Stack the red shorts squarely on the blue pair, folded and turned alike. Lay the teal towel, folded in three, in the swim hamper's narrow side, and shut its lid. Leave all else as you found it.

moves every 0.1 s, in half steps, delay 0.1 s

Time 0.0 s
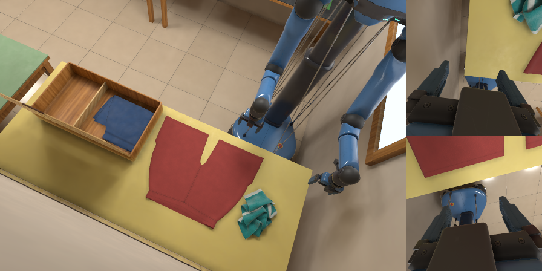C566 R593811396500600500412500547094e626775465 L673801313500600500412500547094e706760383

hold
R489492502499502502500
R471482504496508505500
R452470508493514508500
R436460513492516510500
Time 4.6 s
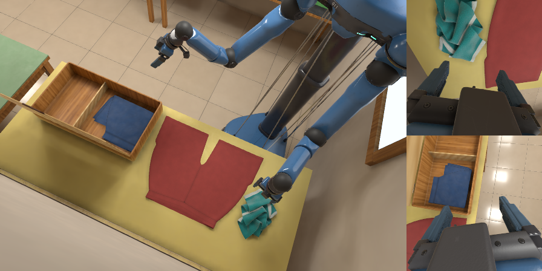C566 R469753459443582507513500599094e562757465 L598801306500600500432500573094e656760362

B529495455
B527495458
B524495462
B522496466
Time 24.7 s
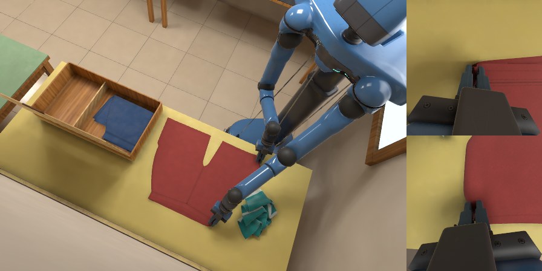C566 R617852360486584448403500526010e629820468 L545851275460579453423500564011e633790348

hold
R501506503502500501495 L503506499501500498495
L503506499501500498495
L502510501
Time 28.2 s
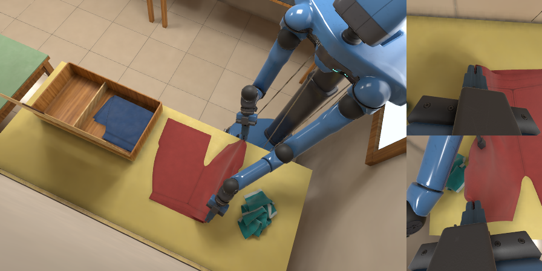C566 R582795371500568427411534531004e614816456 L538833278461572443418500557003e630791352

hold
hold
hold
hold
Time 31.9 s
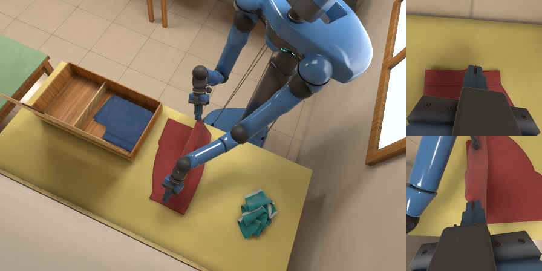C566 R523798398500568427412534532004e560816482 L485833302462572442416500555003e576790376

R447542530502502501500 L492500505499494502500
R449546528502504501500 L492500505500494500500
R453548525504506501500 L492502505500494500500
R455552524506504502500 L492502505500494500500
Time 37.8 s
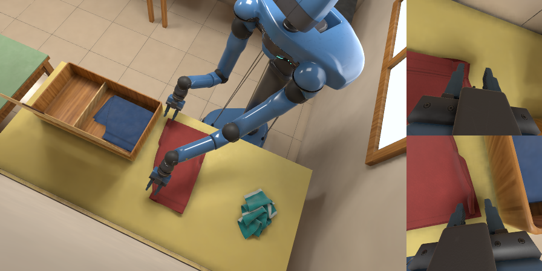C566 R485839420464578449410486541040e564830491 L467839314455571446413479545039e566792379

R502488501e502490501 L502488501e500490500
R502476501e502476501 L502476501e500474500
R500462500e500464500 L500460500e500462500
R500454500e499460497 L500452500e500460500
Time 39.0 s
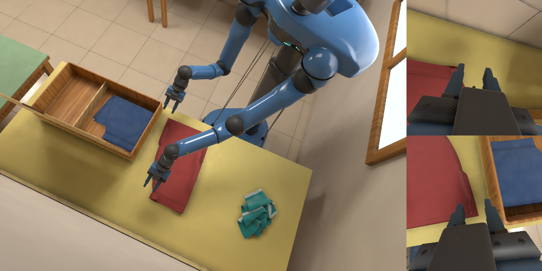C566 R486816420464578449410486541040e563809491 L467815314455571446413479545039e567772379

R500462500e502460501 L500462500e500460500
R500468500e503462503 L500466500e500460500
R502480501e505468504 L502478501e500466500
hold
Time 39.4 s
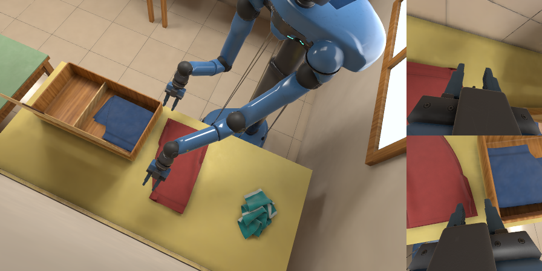C566 R486808420464578449410486541040e563800491 L467808314455571446413479545039e566762379

R500498500
hold
hold
hold
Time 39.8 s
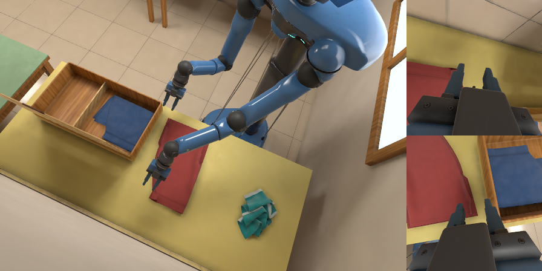C566 R486808420465578449410486541040e564798491 L467808314455571446413479545039e567761379

B501498502
B502492510
B505481522
L497500503 B509469536
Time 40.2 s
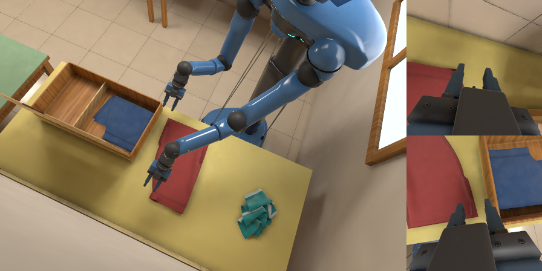C566 R485807418465578448409486539040e562798492 L470807312456571445412479543039e567761379

B513459548
L492500505 B516451558
B518446565
B520443570
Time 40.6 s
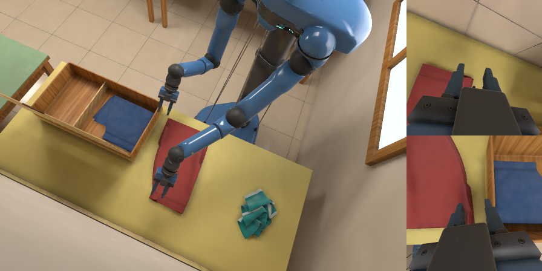C566 R478808410474578444404486524040e545798494 L479807303465571438407479529039e565760383

B521441571
B520442570
B518446566
B516452559
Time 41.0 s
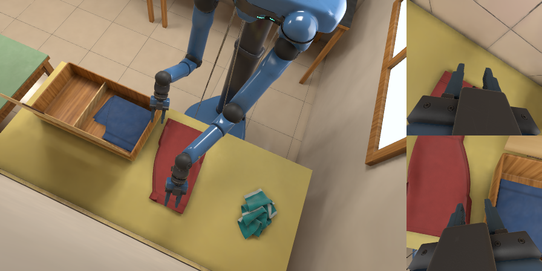C566 R472808396487578439401486503040e519798493 L496807291480571432402479508039e562760389

B513460549
B510469537
B506480524
B502492511
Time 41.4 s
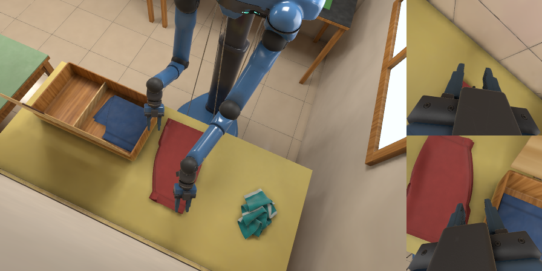C566 R468808386496578438402486489040e501798488 L507808286489571430402480494039e560760392

hold
hold
hold
hold
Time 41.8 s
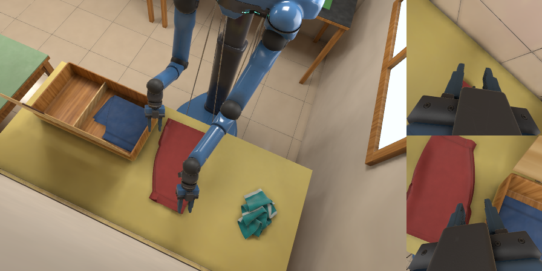C566 R470807385496578438402486488040e499798487 L510807286490571430402479493039e560760393

hold
hold
hold
hold
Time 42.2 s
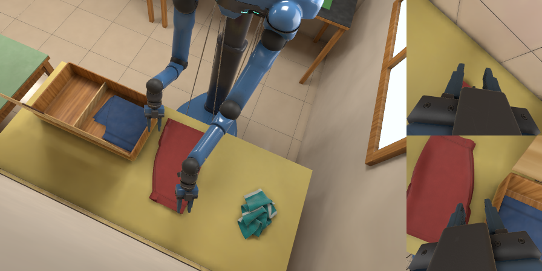C566 R469808386496578438402486488040e499798487 L509808286490571430402479493039e560760393

R503500499501508498500 L505500510501508496503
R501504498502516494504 L504504518503516492505
R501506496503524491500 L505508527503524491500
R501508496506532489506 L507508534505530487508
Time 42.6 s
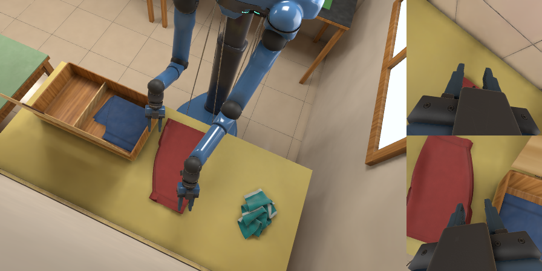C566 R470808385493579439401489497040e499798487 L510808288487572432401483501043e561763394

R504508495507534488500 L508510537505532485500
R504508495505532487503 L509508535505532487500
R504508495504532489500 L509510535505532487500
R503508497506534489500 L508510537505532485505
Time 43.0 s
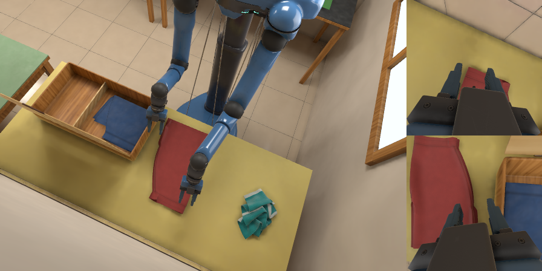C566 R470810384487583445402498522049e499798485 L511810297479576439404493525047e566771399

R503508497506534489500 L508508537507532486500
R503510497506532489505 L508508537507532486500
R506508496507532488500 L510510538505532485500
R506508496505532487500 L510510538505532487505
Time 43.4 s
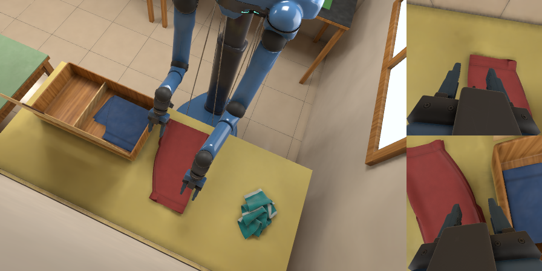C566 R471813383481586454411505546054e500797481 L513812305474582449413502549052e570776402

R503508497504532489500 L510510538505532487500
R503508497506534489505 L508508537505532485500
R505508498507534488500 L510510538507532486500
R506510496507532488500 L510510538507532486505
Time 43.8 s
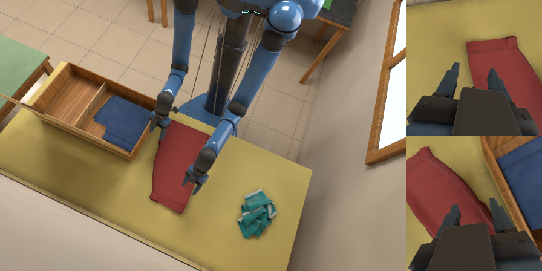C566 R472815382478590463427510568059e499796476 L516814313471586459428509569057e572779405

R506510496504532489500 L510508538505532485500
R505508498504532489505 L512508538505532485500
R505508498507532488500 L512510538505532487500
R506508496507534488500 L512510536507532488505
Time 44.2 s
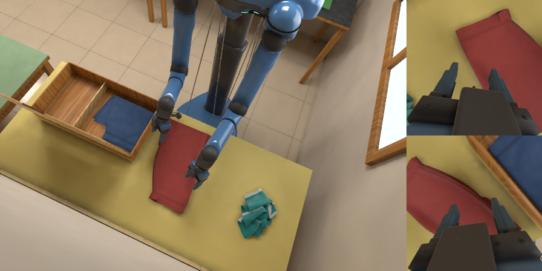C566 R473817381478593472448513584064e499794471 L518817322472591470449513585062e574781407

R508508496504534489500 L512508536507532486500
R508508496504532489505 L512508536505532485500
R505508498507532488500 L512510538505532485500
R505506498507532488500 L512508538505532485505
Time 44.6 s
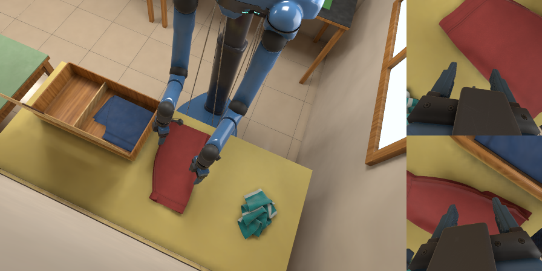C566 R475819380481596481473513595069e499792465 L521819330476595480474513596067e574782408

R508506496504532489500 L512508538505532485500
R508508495504532489505 L512508538507532486500
R508508496507532488500 L512508536507532486500
R508508496507532488500 L513508535505532487505
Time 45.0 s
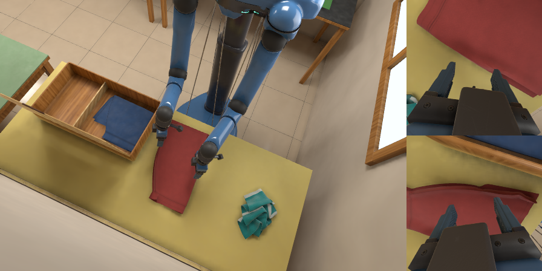C566 R476821380486599490499510599074e498789460 L524821339483598490500510599072e574783410

R508508496504534489500 L514508537505532487500
R508508496504534489505 L514508537505532485500
R508506495505532487500 L512508536505532485500
R508506496506530489500 L513508535505530485503
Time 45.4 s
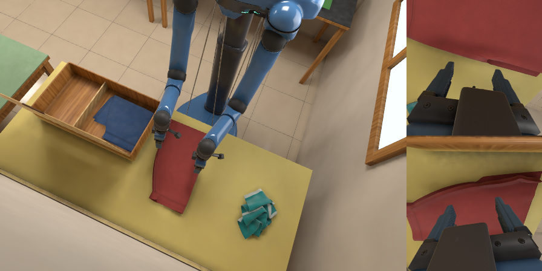C566 R478823378494600496525505597079e496787456 L527823346492600496526506596077e574785413

R505506498505524491500 L511506528504524489500
R503504497503518492500 L508504520503516492500
L503502510501508496500
hold
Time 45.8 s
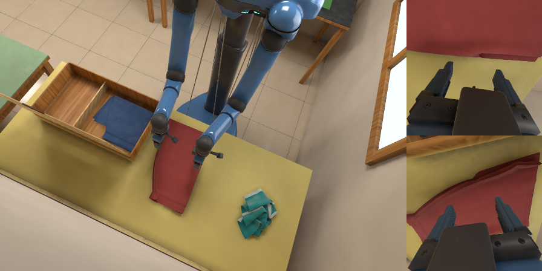C566 R479824378500600500541500591079e495785453 L529824352500600500541501591080e574786415

L500498500
hold
R502502501 L500500500
R501510498 L497510501
R499520496500500500496 L495520502500500500495
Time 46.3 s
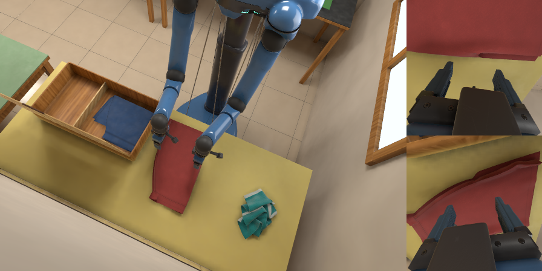C566 R479824378500600500541500591079e495785453 L529824352500600499541501591080e574786415

R498530493 L492530505
R499538491500500500492 L492538505500498500492
R499542491 L492542505
R498542493500498500497 L492542505500500500490
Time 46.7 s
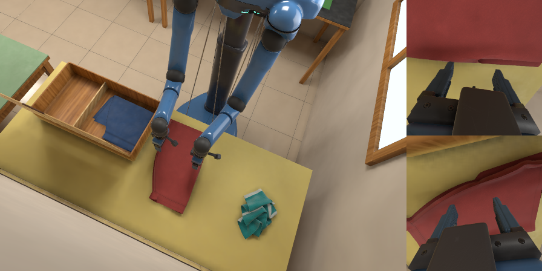C566 R479832376500600500541500591071e495785453 L527832353500600500541500591072e574786416

R498540495 L494542504
R498540495497500501496 L494542504500498500497
R499542496 L495542502
R501542498500498500500 L497542501
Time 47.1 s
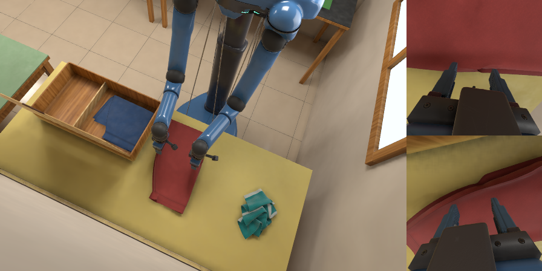C566 R478841375499600500541500591064e495784453 L526841354500600500540500592064e574787417

R500542500 L500542500
R500540500 L500540500
R500532500 L500530500499500502497
R500520500 L500520500
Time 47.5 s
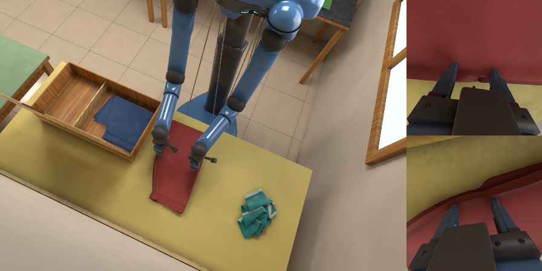C566 R478851374500600500540500592064e495784452 L525851354500600500540500592061e573787417

R501510503 L501512503500500500500
hold
R500502500
hold
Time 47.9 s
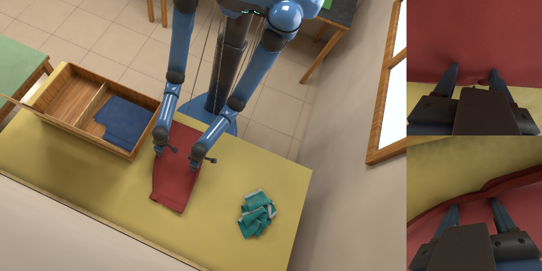C566 R478852375500600500540500592064e495784452 L525852354500600500540500592061e573787417

L501502498500500500503
hold
R500502500 L500504500
R500504500500500500490 L500504500500500500492
